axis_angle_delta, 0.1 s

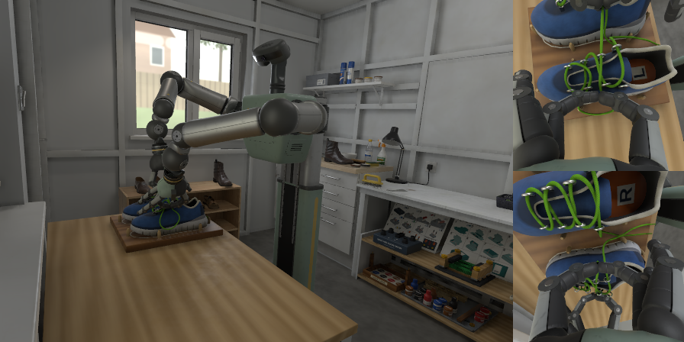R 493 -83 927, -12 10 -99, -98 11 13, 0, tips 0 -8 130, 23 78 145, 0 6 132, -23 80 144. L 520 26 898, -13 -56 -82, -97 25 -1, 0, tips 0 8 129, 23 -96 135, 0 -6 131, -23 -97 134. Base. Camera 876 1026 1216, -58 -80 -17, -82 58 5

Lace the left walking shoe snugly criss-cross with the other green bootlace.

right position: -0.5 -2.2 1.6; rotation: -0.96 -0.21 -0.18 2.4; thumb: 0.0 1.0 -0.7; index: 0.0 -0.1 0.0; middle: 0.0 -1.7 -1.2; ring: 0.0 -0.2 0.1
left position: 0.0 0.0 0.0; gripper: 0.0; thumb: 0.0 -0.2 -0.1; index: 0.0 0.0 0.0; middle: 0.0 0.3 -0.2; ring: 0.0 -0.2 -0.1
base: 0.0 0.0 0.0
